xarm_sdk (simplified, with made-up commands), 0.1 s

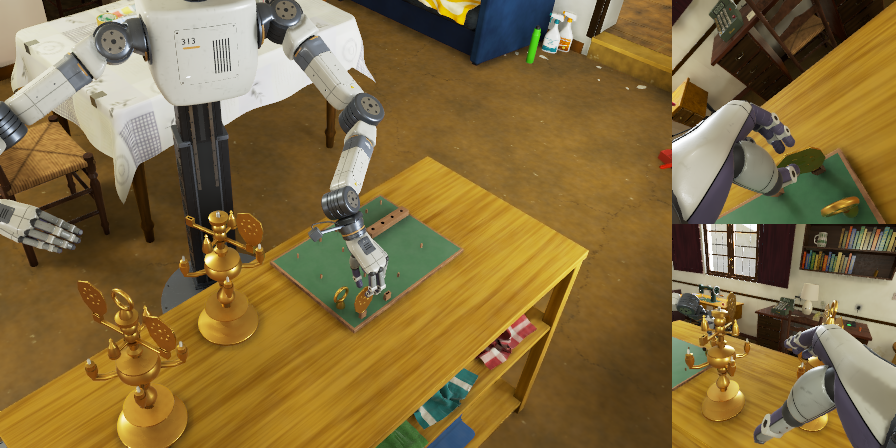R 550 -425 1178, 2 69 -72, 79 44 44, 96, tips 15 -12 123, 21 106 124, 4 106 125, -13 107 122, -28 104 102. L 717 215 942, 4 2 -100, -93 -38 -5, 20, tips 15 -29 124, 24 -64 125, 6 -64 125, -10 -40 66, -22 -39 60. Base. Camera 1721 -324 2156, -68 31 -66, 38 93 4
right.set_servo_cartesian([550.3, -425.4, 1178.3, 149.0, -32.3, 136.9])
right.set_gripper_position(850)
right.move_thumb(15.0, -12.0, 123.1)
right.move_index(21.1, 105.7, 124.2)
right.move_middle(4.0, 106.3, 125.3)
right.move_ring(-12.5, 106.7, 121.6)
right.move_little(-28.1, 104.4, 102.2)
left.set_servo_cartesian([716.6, 214.9, 942.2, -177.4, 0.0, -67.9])
left.set_gripper_position(178)
left.move_thumb(14.6, -29.2, 124.4)
left.move_index(23.7, -64.4, 125.0)
left.move_middle(6.4, -64.2, 125.0)
left.move_ring(-9.8, -39.8, 65.9)
left.move_little(-21.6, -39.2, 59.6)
base.move(0.0, 0.0, 0.0)

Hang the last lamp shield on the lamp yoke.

right.set_servo_cartesian([550.3, -425.4, 1178.4, 148.9, -32.3, 136.9])
left.set_servo_cartesian([716.6, 215.1, 927.6, -177.1, 0.3, -67.9])
left.move_thumb(14.6, -29.5, 123.7)
left.move_index(23.6, -63.7, 125.0)
left.move_middle(6.4, -64.2, 124.9)
left.move_ring(-9.9, -39.9, 66.0)
left.move_little(-21.4, -39.5, 59.4)
base.move(-0.1, 0.0, 0.0)
